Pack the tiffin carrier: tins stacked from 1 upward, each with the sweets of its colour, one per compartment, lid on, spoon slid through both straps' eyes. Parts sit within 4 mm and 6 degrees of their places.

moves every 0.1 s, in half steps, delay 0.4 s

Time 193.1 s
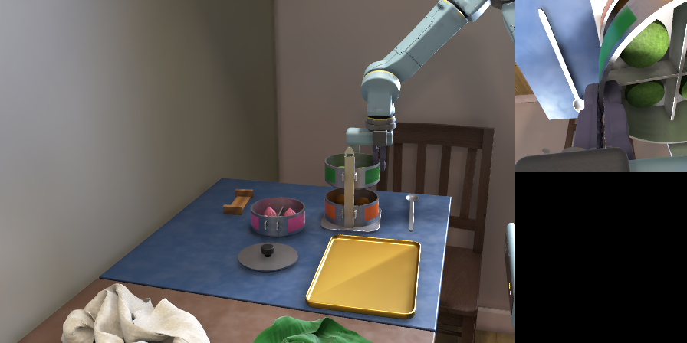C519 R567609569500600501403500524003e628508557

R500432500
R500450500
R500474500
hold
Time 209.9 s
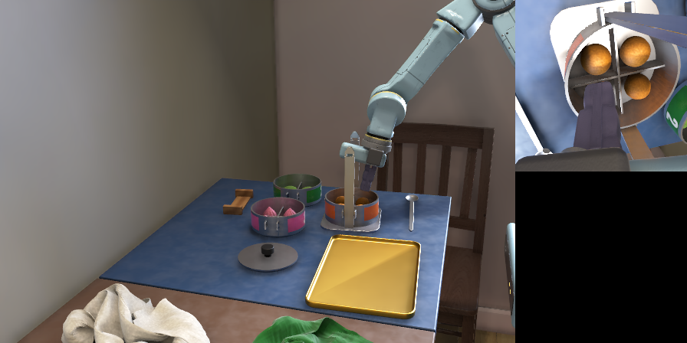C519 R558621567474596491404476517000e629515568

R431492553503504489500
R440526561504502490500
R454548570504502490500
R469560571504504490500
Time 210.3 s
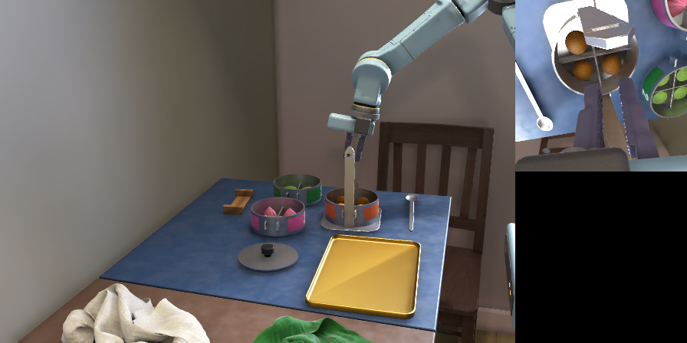C519 R552605569480598494404481518015e629512563

R486566574504504490500
R495568574503502491500
R503568571503502491500
R510562561504502493500
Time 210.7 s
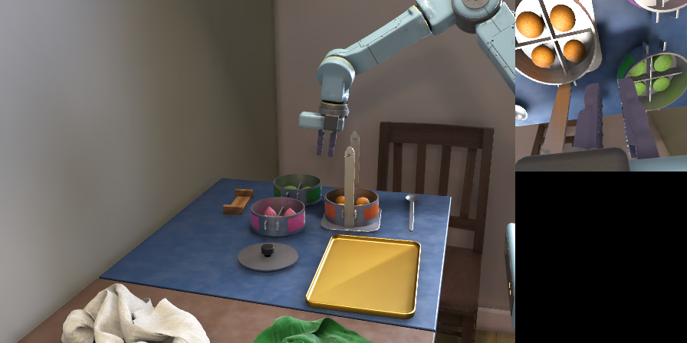C519 R537607583489599497403490521015e615522570

R512548545504502493500
R511532528
R506514511501500499500
R501504504
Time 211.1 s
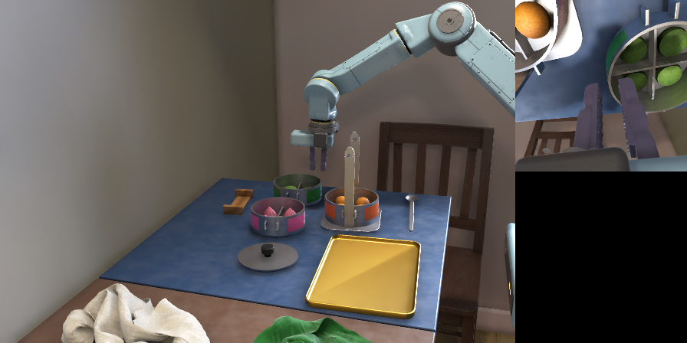C519 R536621599496600499403497523015e607535578

hold
hold
R500518500
R499534499
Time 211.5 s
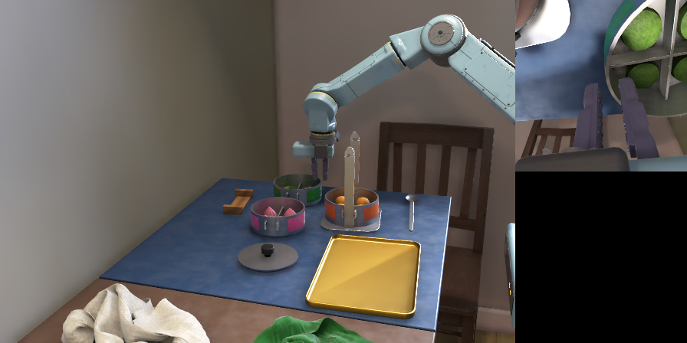C519 R538629606500600501403500524015e606540581

R496536501
R494526503
R494514503
R497508500
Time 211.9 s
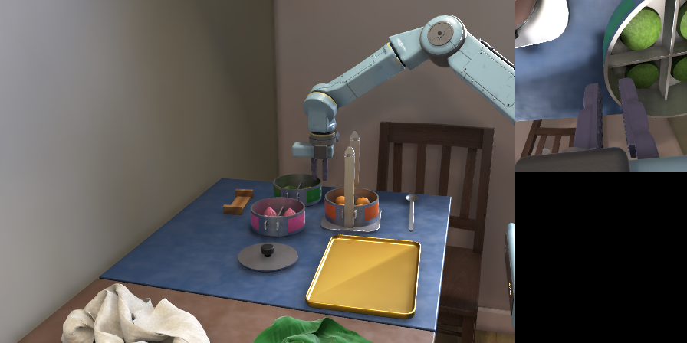C519 R538630606500600501403499524015e605541581

R497504500500500500500
hold
R497502500500500500485
hold
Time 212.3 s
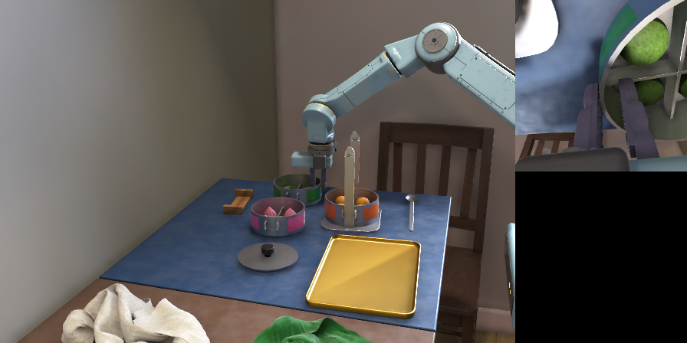C519 R537636606500600501403500524015e603544582

hold
hold
hold
hold
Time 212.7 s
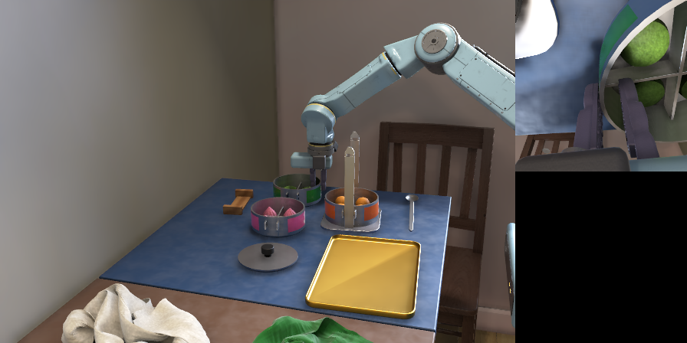C519 R537636606500600501403500524015e603545582

R499498499
R499490499
R499476496
R499460487
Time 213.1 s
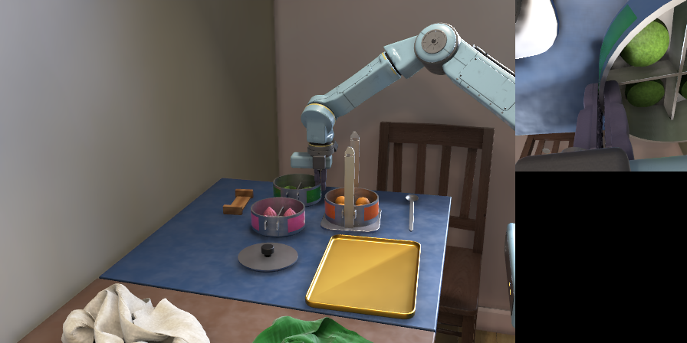C519 R537636606500600501403500524003e603545582

R498446473e513466484
R498434459
R504428448
R508420438
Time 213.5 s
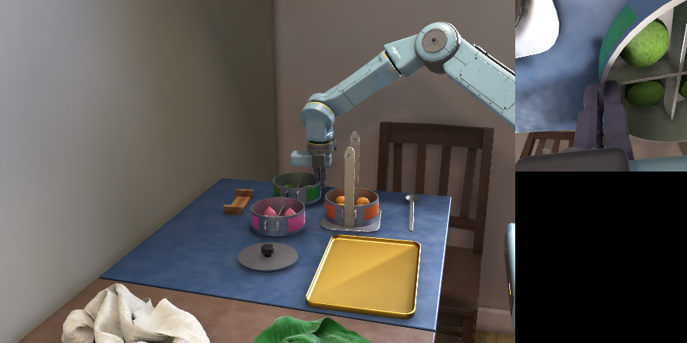C519 R537635606501600501403500524003e603543581

R515416436
R522418438
R531420440
R538420445
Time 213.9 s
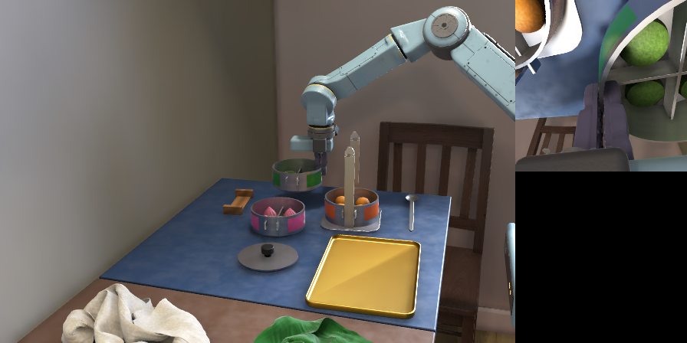C519 R537621597500600501403500524003e606534576

R546422450
R555424453
R562430460
R568438468
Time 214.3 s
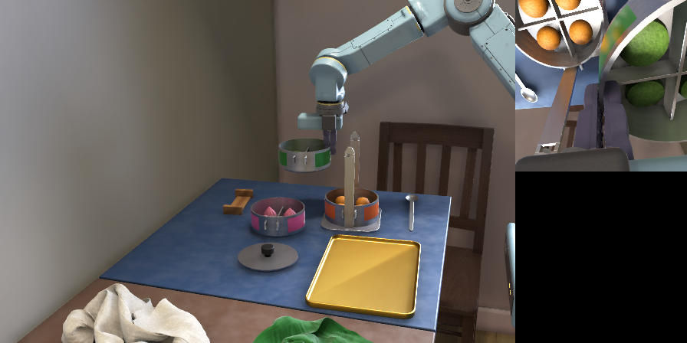C519 R541603583500600501403500524003e614520565

R566456478
R561476487
R545496494e535484476
R525510500
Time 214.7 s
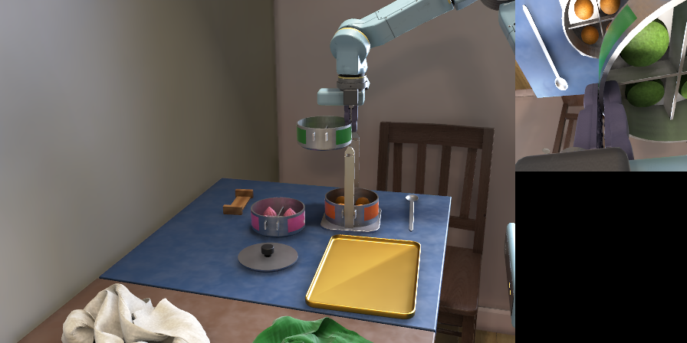C519 R553587573500600501403500524003e627507553

R513512501
hold
R500500500
hold
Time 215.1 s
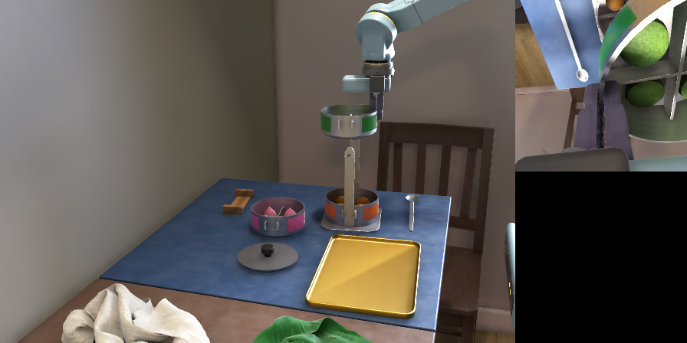C519 R566581569500600501403500524003e637500543

hold
R499510501500500503500
R499524501
R501538501
R500546500
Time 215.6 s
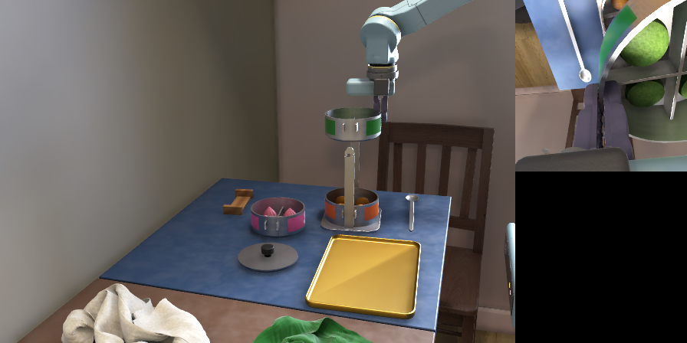C519 R567583569501600501403500524003e638500543

R500550500
R500556500
R500564500
R500572500
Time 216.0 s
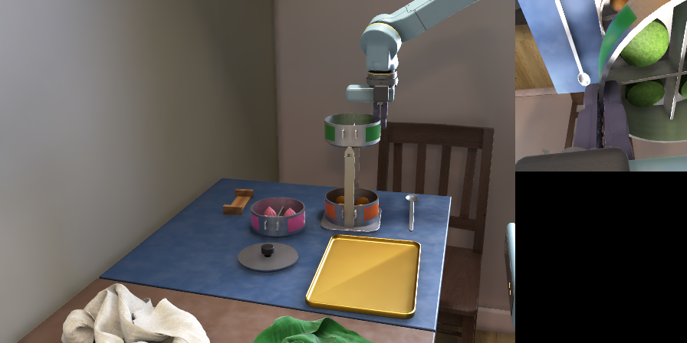C519 R567588569500600501403500524003e637501545

R500574500
R500572500
R501562499
R501550499
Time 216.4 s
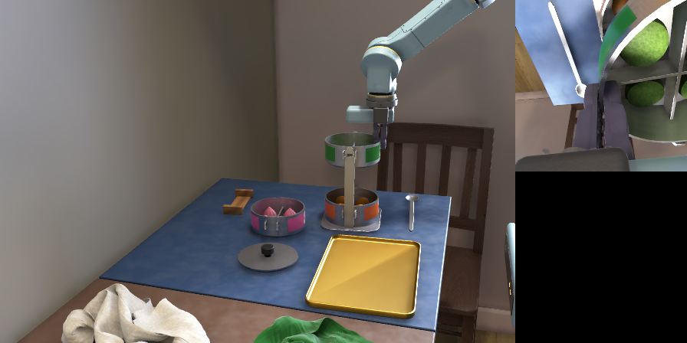C519 R567601569500600501403500524003e633505551

R500534500
R500522500
R500510500
R500504500501500501510
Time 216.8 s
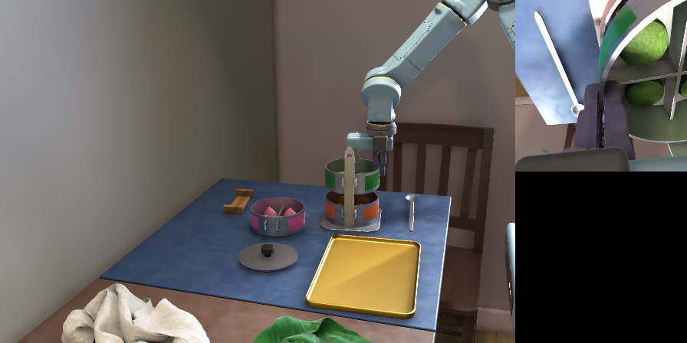C519 R567617569500600500403500524003e626510558

R500502500500500500506
hold
hold
hold
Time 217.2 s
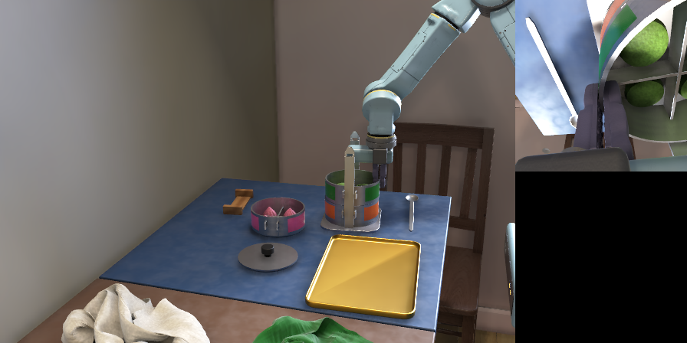C519 R567622569500600500403500524003e623512561

hold
hold
hold
R500492500
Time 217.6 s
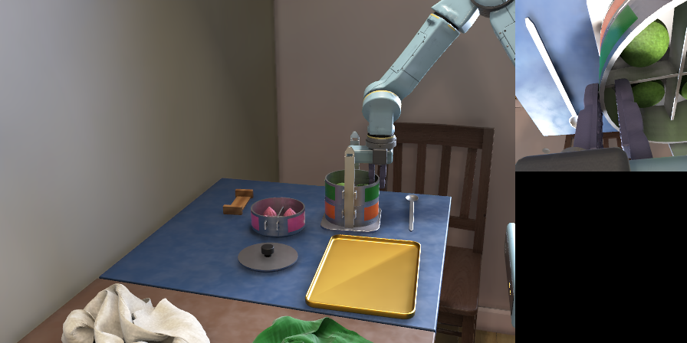C519 R567623569500600501403499524012e623513561

R503480500
R504466499
R499458501
R470460519
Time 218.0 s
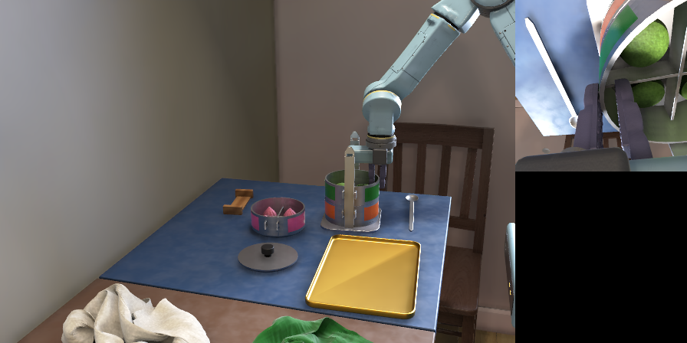C519 R567623569500600500403499524012e623513561

R438468534500500500503
R415486540
R404498537e441550540
R398510529
